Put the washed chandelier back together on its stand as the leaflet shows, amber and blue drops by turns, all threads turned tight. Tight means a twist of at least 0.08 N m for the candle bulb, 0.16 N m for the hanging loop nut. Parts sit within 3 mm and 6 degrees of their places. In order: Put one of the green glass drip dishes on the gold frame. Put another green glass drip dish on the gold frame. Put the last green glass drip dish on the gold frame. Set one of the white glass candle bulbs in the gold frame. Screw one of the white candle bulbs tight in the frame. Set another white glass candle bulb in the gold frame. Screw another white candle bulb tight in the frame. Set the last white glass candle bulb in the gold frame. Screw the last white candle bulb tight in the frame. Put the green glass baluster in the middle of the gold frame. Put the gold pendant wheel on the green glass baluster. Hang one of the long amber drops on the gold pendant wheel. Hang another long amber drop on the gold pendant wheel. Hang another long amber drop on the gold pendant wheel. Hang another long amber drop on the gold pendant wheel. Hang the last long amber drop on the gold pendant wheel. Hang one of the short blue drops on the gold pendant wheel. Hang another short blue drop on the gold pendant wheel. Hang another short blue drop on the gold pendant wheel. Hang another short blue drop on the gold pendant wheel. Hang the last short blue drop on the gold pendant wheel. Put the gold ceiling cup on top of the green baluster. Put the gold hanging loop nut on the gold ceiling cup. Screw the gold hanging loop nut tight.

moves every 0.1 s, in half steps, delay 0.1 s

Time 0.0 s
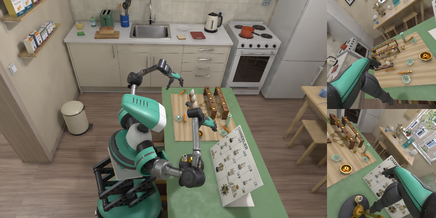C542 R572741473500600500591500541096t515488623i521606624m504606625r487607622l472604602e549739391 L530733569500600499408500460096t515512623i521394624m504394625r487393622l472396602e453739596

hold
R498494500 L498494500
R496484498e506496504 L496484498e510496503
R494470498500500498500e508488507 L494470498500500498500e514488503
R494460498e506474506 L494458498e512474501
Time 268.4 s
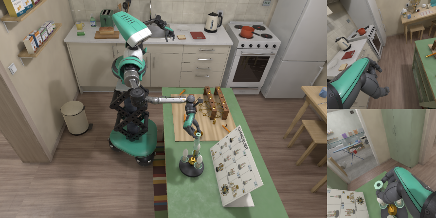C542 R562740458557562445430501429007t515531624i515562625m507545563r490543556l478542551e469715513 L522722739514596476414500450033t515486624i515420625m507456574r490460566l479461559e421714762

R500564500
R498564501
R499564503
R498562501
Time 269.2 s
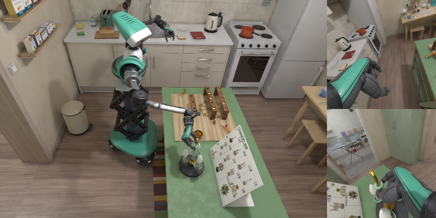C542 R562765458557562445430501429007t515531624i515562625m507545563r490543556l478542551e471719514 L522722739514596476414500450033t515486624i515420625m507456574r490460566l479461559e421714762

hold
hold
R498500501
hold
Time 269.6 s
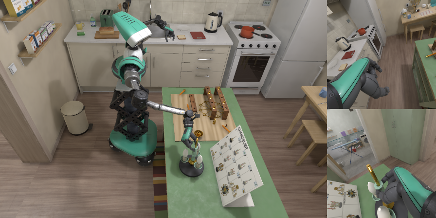C542 R562767458557562445430501429007t516531624i515562625m507545563r490543556l478542551e471719514 L522722739514596476414500450033t515486624i515420625m507456574r490460566l479461559e421714762

hold
R500500500t501510497i502490497
Rt499500500i500500501
Rt500499500i500501500
Rt500499500i500501500
Rt500498500i500502499
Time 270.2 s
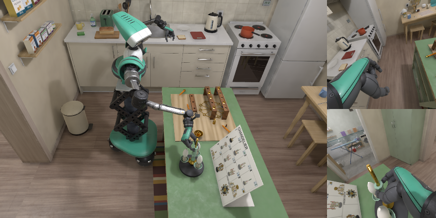C542 R562767458556562445430501429011t516529624i515564625m507545563r490543556l478542551e471719514 L522722739514596476414500450033t515486624i515420625m507456574r490460566l479461559e421714762

Rt500498500i500502500
Rt500491500i500509500m500499504r500500503l500498503
Rt500488500i500512500m500498507r500499504l500499503
Rm500499508r500498507l501498506
Rm499500506l501499503
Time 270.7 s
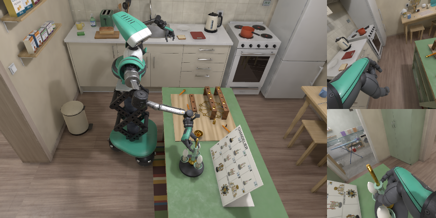C542 R562767458556562445430501429026t516518624i515575625m507543569r490542560l478541554e471719514 L522722739514596476414500450033t515486624i515420625m507456574r490460566l479461559e421714762

Rm499500505r500501503
Ri500501500r500500502l500500502
R496494505m500500502r500500502
R488486512
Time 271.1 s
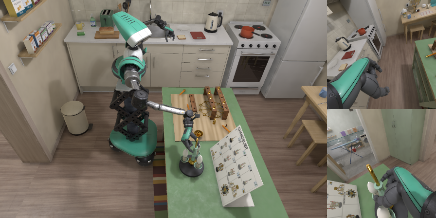C542 R562767458556562445430501429029t516516624i515577625m506543574r490541564l478540557e471719514 L522722739514596476414500450033t515486624i515420625m507456574r490460566l479461559e421714762

R480476521r500499501l500500502
R473468532500498500500r500499501
R473470548504494502500
R479480566507488508500r500500501l501499501
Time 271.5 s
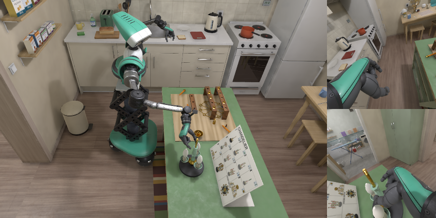C542 R557761465557562447431502428029t516516624i515577625m506543574r490540566l478540559e464717512 L522722739514596476414500450033t515486624i515420625m507456574r490460566l479461559e421714762

R488494586509484511500
R496504600510480513500
R503512607511476514500
R507516607512474516500
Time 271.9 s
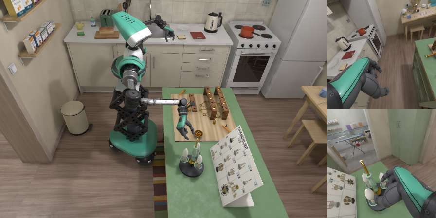C542 R555762484558570458441501419029t516516624i515577625m506543574r490540566l479539560e460716511 L522722739514596476414500450033t515486624i515420625m507456574r490460566l479461559e421714762

R511520610512474516500
R514522610511474514500
R516524609508474514500
R519526607506472515500
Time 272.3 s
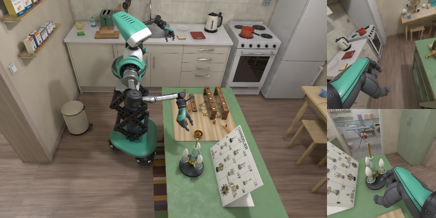C542 R558766507557578474456501410029t516516624i515577625m506543574r490540566l479539560e464717512 L522722739514596476414500450033t515486624i515420625m507456574r490460566l479461559e421714762

R521528606505472513500e537504508
R523528605505472509500e542504512
R526526603503472505500e546508515
R526532603503470505500e548514518
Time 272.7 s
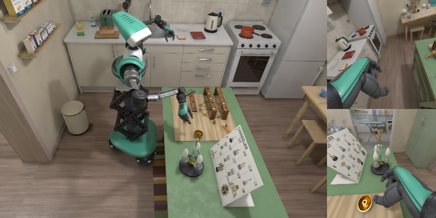C542 R562772529555583487475501403029t516516624i515577625m506543574r490540566l479539560e472719514 L522722739514596476414500450033t515486624i515420625m507456574r490460566l479461559e421714762

R529532601501470502500e550516522
R530532603500472500500
R534534601500472496500
R536536600500472493500
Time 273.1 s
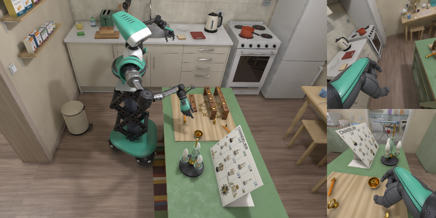C542 R568779550556583498495501400029t516516624i515577625m506543574r490540566l479539560e483722519 L522722739514596476414500450033t515486624i515420625m507456574r490460566l479461559e421714762

R539538598501470490500
R542538596503472489500e548522534
R545540592504472486500e546524538
R550540589504472484500e545522541
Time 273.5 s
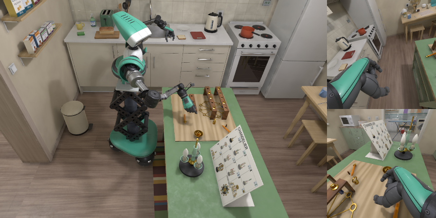C542 R577786570561578510514502401029t516516624i515577625m506543574r490540566l479539560e493728526 L522722739514596476414500449033t515486624i515420625m507456574r490460566l479461559e421714762

R554542584503472482500e537536543
R559542581505474481500e525558543
R564544574507476480500e513576546
R571544565508476482500e505578548
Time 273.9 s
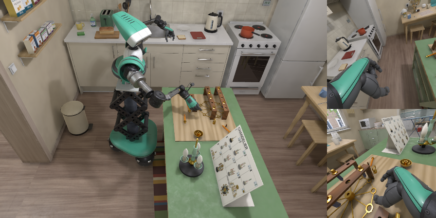C542 R589795588568570525532502405029t516516624i515577625m506543574r490540566l479539560e499738536 L522722740514596476414500449033t515486624i515420625m507456574r490460566l479461559e421714762

R572542548506478483500e500570547
R568536532505484485500e498560543
R554528517505488488500e495548535
R540518504504492491500e495532524
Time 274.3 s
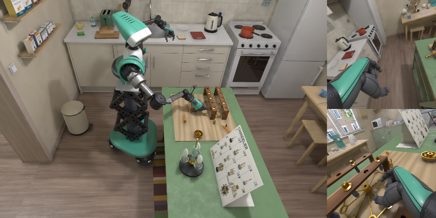C542 R603802596570562536544502410029t516516624i515577625m506543574r490540566l479539560e499751545 L522722740514596476414500449033t515486624i515420625m507456574r490460566l479461559e421714762

R526510496
R513504495501498497500
hold
hold
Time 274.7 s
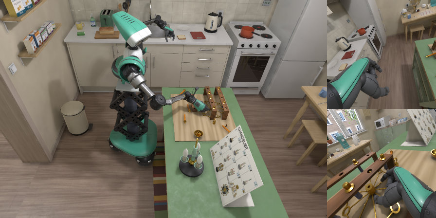C542 R606804596571560538546502411029t516516624i515577625m506543574r490540566l479539560e499752547 L522722739514596476414500450033t515486624i515420625m507456574r490460566l479461559e421714762

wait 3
R508504505
R517508509
R531512517
R538514517
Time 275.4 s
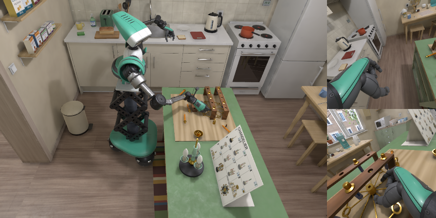C542 R608805597571560538546502411029t516516624i515577625m506543574r490540566l479539560e501753550 L522722739514596476414500449033t515486624i515420625m507456574r490460566l479461559e421714762

R537514520
R531512517
R524508514
R518506510
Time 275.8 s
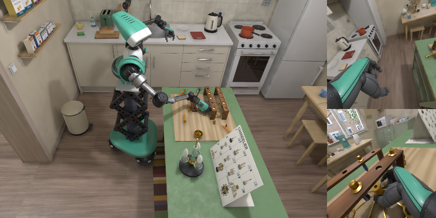C542 R616808601571560538546502411029t516516624i515577625m506543574r490540566l479539560e505754558 L522722740514596476414500449033t515486624i515420625m507456574r490460566l479461559e421714762

hold
R504500502
hold
hold
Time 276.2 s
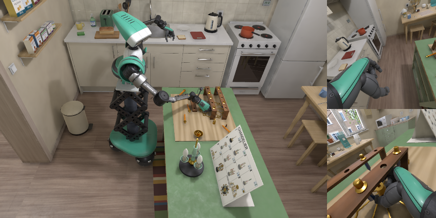C542 R618808602571560538546502411029t516516624i515577625m506543574r490540566l479539560e506755560 L522722740514596476414500450033t515486624i515420625m507456574r490460566l479461559e421714762

hold
Rt500505500i500496500
hold
Rt499505500i499496500
Rt499504500i499496500
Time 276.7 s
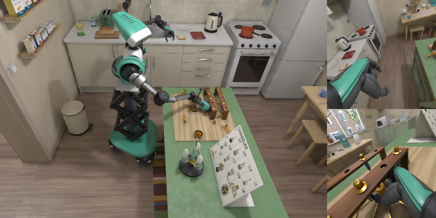C542 R618808602571560538546502411023t516521624i515574625m506543574r490540566l479539560e505755560 L522722740514596476414500450033t515486624i515420625m507456574r490460566l479461559e421714762

Ri500496500
Rt500503500i500496500
Rt500504500i500496500
Ri500496500
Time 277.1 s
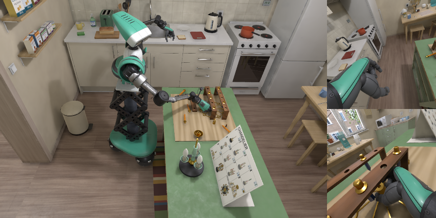C542 R618808602571560538546502411017t515524624i515570625m506543574r490540566l479539560e505755560 L522722740514596476414500450033t515486624i515420625m507456574r490460566l479461559e421714762

Rt500504500i500496500
Rt500504500i500498500
Rt500501500i500501500
Rt500504499i500494499r500500499l500500499
Rt501509497i502488497m500500497r500500497l500500497
Rt501513497i502484496l501500497
Rt501513497i502486496m500500497r500500497
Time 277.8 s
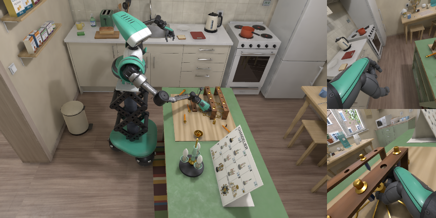C542 R618808602571560538546502411013t515527624i515567625m506543573r490540565l479539559e506755560 L522722740514596476414500450033t515486624i515420625m507456574r490460566l479461559e421714762

Rm500500497r500500497l501501497
R493496500499500503500m500500497
R482490501500500507500i502486496m500500497r500500497
R473484502500500512500m500500497r500500497l500500498
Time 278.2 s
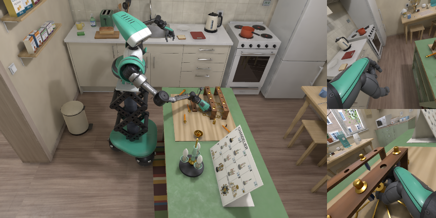C542 R616808602569561538546503411012t515528624i515566625m506543568r490540561l479540555e505754559 L522722740514596476414500450033t515486624i515420625m507456574r490460566l479461559e421714762

R470480504500500512500e497484472
R468478505499500510500m500500497r500501497l500500498
R467478508500500507500
R464484510500500507500
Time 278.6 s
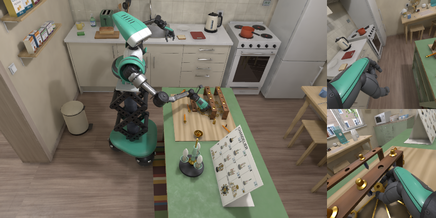C542 R611805603565566537546505411009t515530624i516564625m506543565r490540558l479540553e505752555 L522722739514596476414500449033t515486624i515420625m507456574r490460566l479461559e421714762

R465488507500500507500t501508498i501493499m500501498r499501499l500501499
R466492506499498510500i500497500
R468494500499500510500t499495503i498507504m500500510r500499509l500499508
R470494497499500510500t499496503i499505503
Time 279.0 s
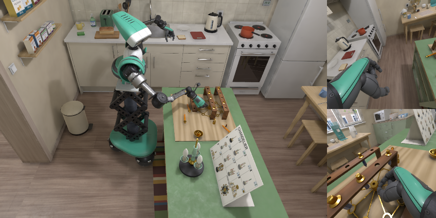C542 R603802604561569538546507411000t516540622i517553622m506544563r490541557l478541552e503752551 L522722740514596476414500450033t515486624i515420625m507456574r490460566l479461559e421714762

R479498496t499498502i499503502
Rt500503501i500497501l500500502
Rt500505500i500496500
R503498501t500505500i501495500
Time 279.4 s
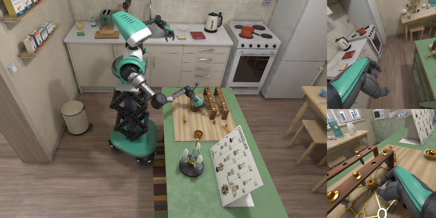C542 R600802604559572537545509411000t515539624i516556626m506544574r490540566l478539560e501751548 L522722739514596476414500450033t515486624i515420625m507456574r490460566l479461559e421714762

R500500500t500493500i500505500
Rt500486500i499513500
Rt500481500i499518500
Rt500482500i499518500
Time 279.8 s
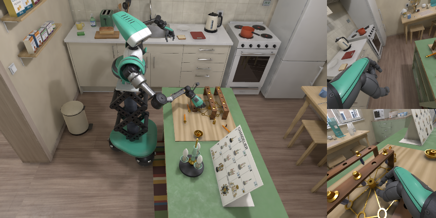C542 R600802604559572537545509411011t515529625i516566626m506544574r490540566l478539560e501751548 L522722739514596476414500450033t515486624i515420625m507456574r490460566l479461559e421714762

hold
hold
hold
hold
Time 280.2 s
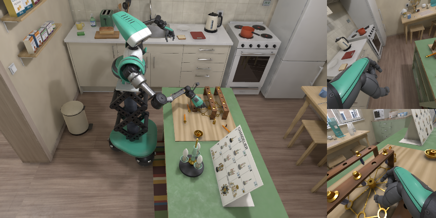C542 R600802604559572537545509411028t515517625i515577626m506544574r490540566l478539560e501751548 L522722740514596476414500450033t515486624i515420625m507456574r490460566l479461559e421714762

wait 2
R504500500499502498500
R511502498499504494500
R520506498498506489500
R533512497498508485500
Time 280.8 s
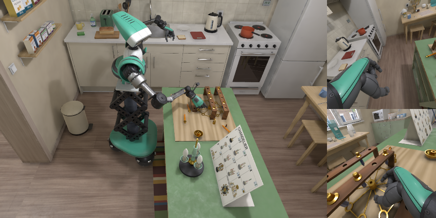C542 R602803603563570535544506410029t515516625i515577626m506544574r490540566l478539560e502752550 L522722739514596476414500450033t515486624i515420625m507456574r490460566l479461559e421714762

R541518499498508485500
R542524505499506487500
R536526509
R527522510
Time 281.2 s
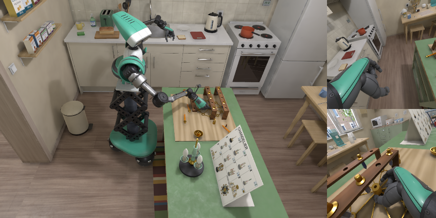C542 R611807604570564532540502408029t515516625i515577626m506544574r490540566l478539560e504755559 L522722740514596476414500449033t515486624i515420625m507456574r490460566l479461559e421714762

R516514507
R506506503
hold
hold
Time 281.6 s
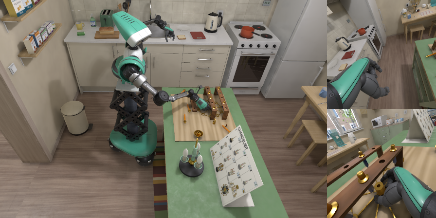C542 R613809605570564532540502408029t515516625i515577626m506544574r490540566l478539560e505756562 L522722739514596476414500450033t515486624i515420625m507456574r490460566l479461559e421714762

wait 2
R501500502t500506500i500494500
R503500501
Rt500506500i500494500
R502498499t500505500i500493500
R501494495t500504500i500493500
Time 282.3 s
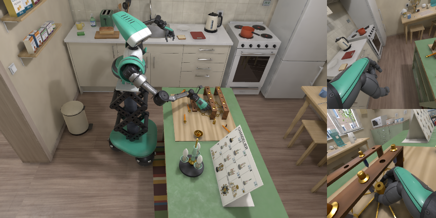C542 R613809605570564532540502408020t515522625i515571626m506544574r490540566l478539560e506755562 L522722740514596476414500450033t515486624i515420625m507456574r490460566l479461559e421714762

R503488489t500504500i500493500
R502484487t500502500i500498500
R501482490t501508498i501491497m500500499r500500499l500500499e504488486
R500480493t502517496i502485495m500500497r500500497l501500497
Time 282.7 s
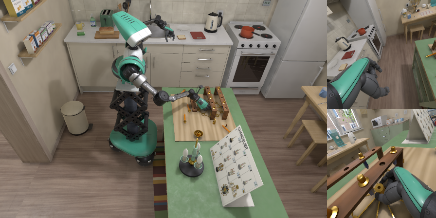C542 R613807603570564532540502408016t515524625i515566626m506544574r490540566l478539560e506754560 L522722740514596476414500450033t515486624i515420625m507456574r490460566l479461559e421714762

R498480497t502523493i503479492
R496490498i503484494m500500497r500500497l501501497
Rt501509497i501493498m500500497r500500497l501500497
Rt500505499i500496500m500500497r500500497l501500498
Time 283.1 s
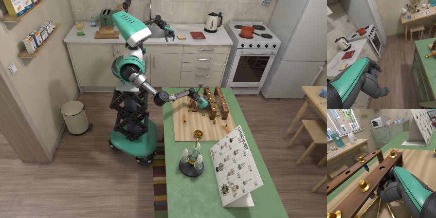C542 R613804603570564532540502408000t516540621i518550621m506544570r490540563l479539556e506753558 L522722740514596476414500450033t515486624i515420625m507456574r490460566l479461559e421714762

Rt499492503i498511504m500500504r500500504l500500504
Rt499496503i498506504
Rt500498503i499504503
Rt500503501l500500501
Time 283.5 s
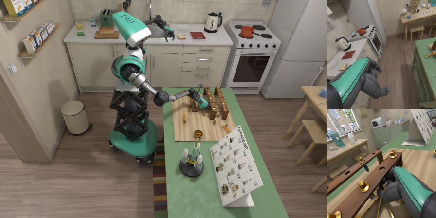C542 R613804603570564532540502408001t515534624i516558625m507544573r490540565l479539559e506753558 L522722740514596476414500450033t515486624i515420625m507456574r490460566l479461559e421714762

Rt500505500i501495500
R497500499t500496500i499505500
R488500495t500489500i499512500
R482502492t500483500i499518499
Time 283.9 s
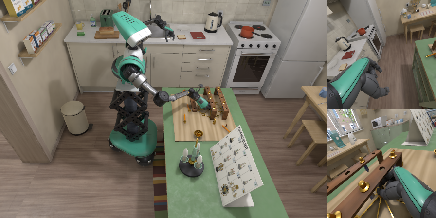C542 R613804603570564532540502408000t515536624i516557626m506544574r490540566l479539560e505753557 L522722740514596476414500450033t515486624i515420625m507456574r490460566l479461559e421714762

R480502493t500485500i499516500
R485502495
R491500496i500504500
R497500499
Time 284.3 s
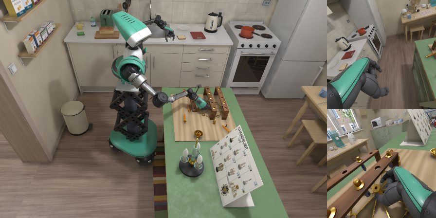C542 R609804601570564532540502408025t515519624i515575626m506544574r490540566l479539560e503754555 L522722739514596476414500450033t515486624i515420625m507456574r490460566l479461559e421714762

hold
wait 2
R501502502
R506506503
R513512506
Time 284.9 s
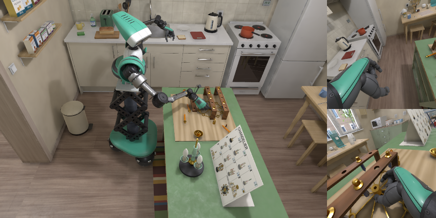C542 R609805601570564532540502408026t515518624i515575625m506544574r490540566l479539560e504754556 L522722739514596476414500450033t515486624i515420625m507456574r490460566l479461559e421714762

R518516508
R518516508
R516512507
R510508506
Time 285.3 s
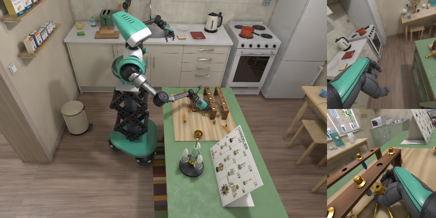C542 R613808603570564532540502408026t515518624i515575625m506544574r490540566l479539560e505755560 L522722740514596476414500449033t515486624i515420625m507456574r490460566l479461559e421714762

R505504501
hold
hold
hold
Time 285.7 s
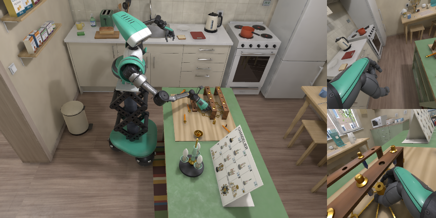C542 R614809603570564532540502408026t515518624i515575625m506544574r490540566l479539560e506755561 L522722740514596476414500450033t515486624i515420625m507456574r490460566l479461559e421714762

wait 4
R499500498
hold
hold
hold
Rt500506500i500496500
hold
Rt500506500i500495500
Rt500505500i500495500
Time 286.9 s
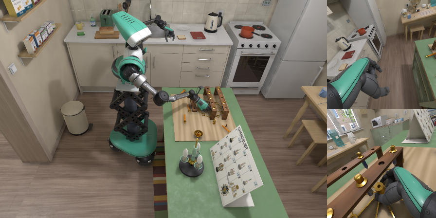C542 R614809603570564532540502408019t515523624i515572625m506544574r490540566l479539560e505755561 L522722740514596476414500450033t515486624i515420625m507456574r490460566l479461559e421714762

Rt500504500
Rt500499500i500495500
Ri500495500
Rt500504499i500497499
Rt501514497i501490497m500500498r500501498l500500498
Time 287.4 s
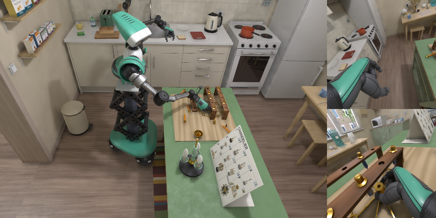C542 R614809603570564532540502408016t515524625i515567626m507544574r490540566l479539560e505755561 L522722739514596476414500450033t515486624i515420625m507456574r490460566l479461559e421714762

Rt502521495i503484495m500500497r500500497
Ri503483494m500500497l501500497
Rt502520494i502482494m500500497r500500497
R499496498i502481494m500500497r500500497l501500497
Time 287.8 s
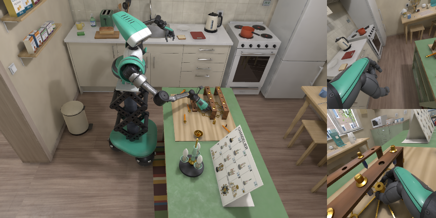C542 R614809603570564532540502408013t515527624i516566625m507544571r490540563l479539558e505755561 L522722740514596476414500450033t515486624i515420625m507456574r490460566l479461559e421714762

R499490498t502520494i502481494m500500497
R498484497i503480494m500500497r500500497l500500498
R498478497t503521493i503479493m500500497l500500498
R498478497m500500497r499500497l500500498
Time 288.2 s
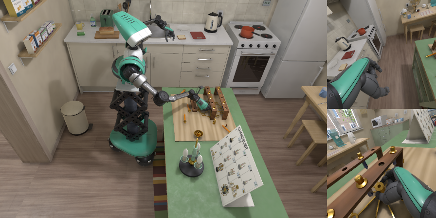C542 R614807603570564532540502408013t514527624i515566625m507544567r491540560l479539554e505755560 L522722739514596476414500450033t515486624i515420625m507456574r490460566l479461559e421714762

R497478499m500500497r499501498l500501498
R496482500
hold
Rm500501499r500501499l500501499
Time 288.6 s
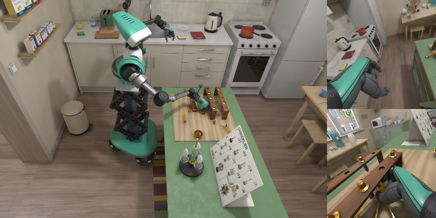C542 R613804602570564532540502408012t514528624i515566625m507544564r490541558l479540552e505754558 L522722739514596476414500450033t515486624i515420625m507456574r490460566l479461559e421714762

R499498498
Re503494498
Rr500501499l500501499
hold
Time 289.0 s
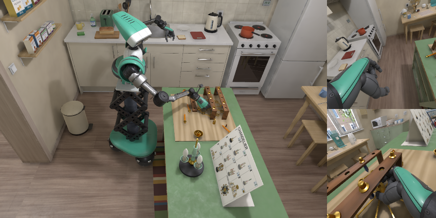C542 R613804602570564532540502408013t514528624i515566625m507545563r490541557l478541551e505753558 L522722739514596476414500450033t515486624i515420625m507456574r490460566l479461559e421714762

hold
R487494501
R474488504499500503500
R463488503500500504500
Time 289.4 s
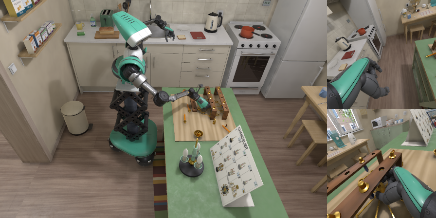C542 R611803602570564532540502408013t514528624i515566625m507545563r490542556l478542551e505753556 L522722740513596476414500450033t515486624i515420625m507456574r490460566l479461559e421714762

R457490502
R454494501499500503500
R453496500e485498471
R453498500
